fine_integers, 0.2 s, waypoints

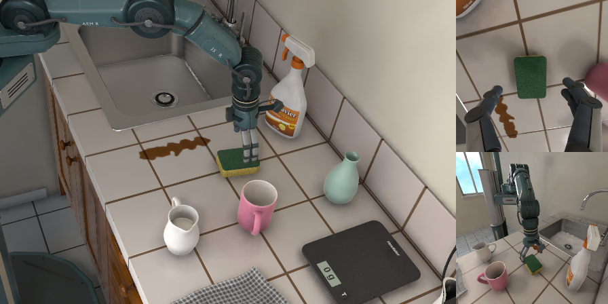R 290 -549 85, 6 -9 -99, -82 -58 0, 89, tips 0 -52 122, 10 51 123, -10 51 123. Camera -676 -718 1012, 70 15 -70, 32 -94 12
29012,-54859,8464,27433,-14231,1489,8902,0,-5215,12248,967,5127,12299,-967,5127,12300

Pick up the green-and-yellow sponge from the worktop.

28945,-54689,7183,27433,-14232,1487,8228,0,-4615,12248,967,4627,12299,-967,4627,12300
